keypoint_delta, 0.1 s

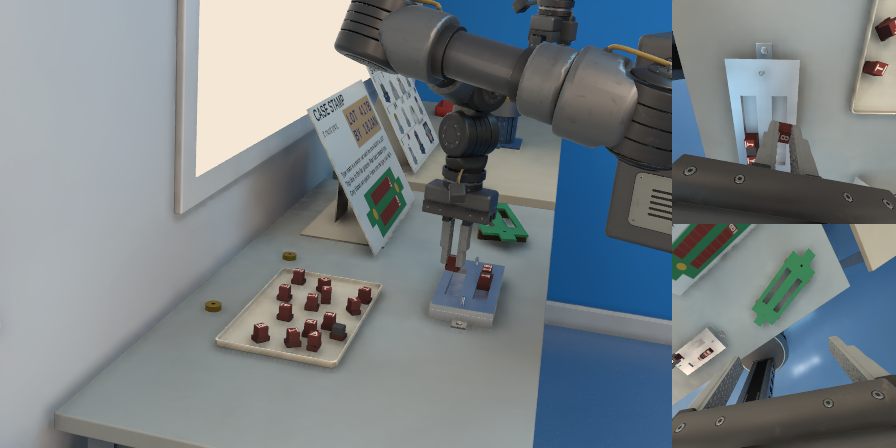R 430 229 1715, 0 100 0, 60 0 80, 110. L 229 482 1340, 0 100 0, -89 0 46, 15. Camera 561, 2 31 95, 100 -7 0

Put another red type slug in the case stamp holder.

R500500500 L546511500505500493501499508
